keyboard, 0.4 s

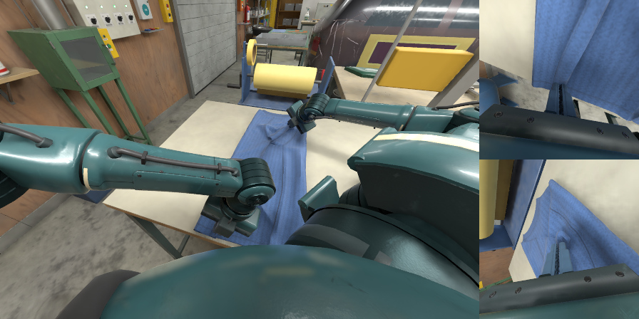R 224 381 598, -6 73 68, 53 60 -60, 4. L -51 402 159, -35 94 1, 90 34 -29, 4. Base. Head -38 45. Camera 1247, 0 71 71, 100 0 0

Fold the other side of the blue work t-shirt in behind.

R> f4 s1 z2 L> a1 f1
